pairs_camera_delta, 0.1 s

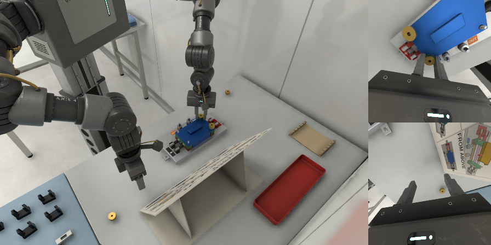R -153 175 765, 2 68 73, 47 64 -61, 71. L 71 -28 1004, 2 68 73, -99 -9 12, 22. Base. Camera 797, -2 -68 -73

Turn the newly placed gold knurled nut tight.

R: position x=+0 y=+0 z=+0 | L: position x=-1 y=-1 z=+0 rotation rx=+0.6 ry=+18.0 rz=+19.4 grip=-22 | base forward=+0 left=+0 turn_left=+0.0
